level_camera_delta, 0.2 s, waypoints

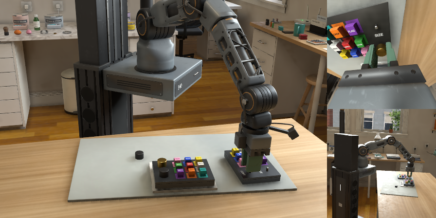R 243 536 910, 0 100 0, 17 0 -98, 24. Base. Camera 1392, 0 38 92, 100 -1 0

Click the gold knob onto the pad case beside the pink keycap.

R500504500500500500476 B500500500
